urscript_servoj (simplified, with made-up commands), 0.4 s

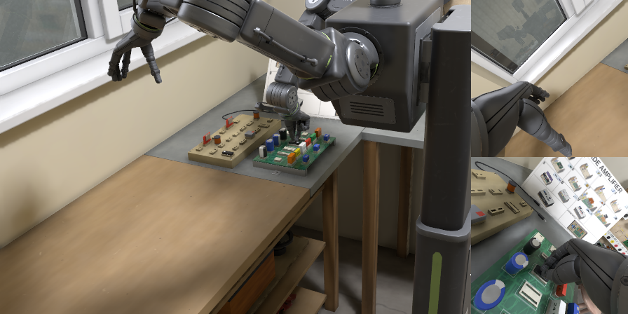R joints 92 35 -139 109 66 -81 173, 409 -275 48, 0 0 -100, 2 -100 0, 0, tips 13 37 104, 20 43 105, 5 41 104, -8 34 52, -18 33 47. L joints -22 127 33 116 95 -55 51, 502 267 416, 0 0 -100, -100 0 0, 81, tips 13 10 103, 18 -89 104, 3 -90 105, -11 -90 102, -24 -88 86. Torso joints 791. Base. Camera -308 1170 796, 49 -75 -44, -86 -51 -9
right: servoj([1.6107, 0.6091, -2.4315, 1.9060, 1.1520, -1.4147, 3.0162])
right: rq_move(255)
right: set_thumb([0.013, 0.037, 0.104])
right: set_index([0.020, 0.043, 0.105])
right: set_middle([0.005, 0.041, 0.104])
right: set_ring([-0.008, 0.034, 0.052])
right: set_little([-0.018, 0.033, 0.047])
left: servoj([-0.3763, 2.2096, 0.5695, 2.0166, 1.6536, -0.9529, 0.8965])
left: rq_move(0)
left: set_thumb([0.013, 0.010, 0.103])
left: set_index([0.018, -0.089, 0.104])
left: set_middle([0.003, -0.090, 0.105])
left: set_ring([-0.011, -0.090, 0.102])
left: set_little([-0.024, -0.088, 0.086])
set_torso([0.791])
set_base([0.000, 0.000, 0.0000])

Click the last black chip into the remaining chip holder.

right: servoj([1.7707, 0.6488, -2.4872, 2.0333, 1.0527, -1.3047, 2.7415])
right: rq_move(184)
right: set_thumb([0.012, 0.022, 0.105])
right: set_index([0.021, 0.056, 0.106])
right: set_middle([0.005, 0.057, 0.105])
right: set_ring([-0.008, 0.034, 0.054])
right: set_little([-0.018, 0.033, 0.049])
left: servoj([-0.3716, 2.2117, 0.5742, 2.0105, 1.6649, -0.9601, 0.8882])
set_torso([0.787])
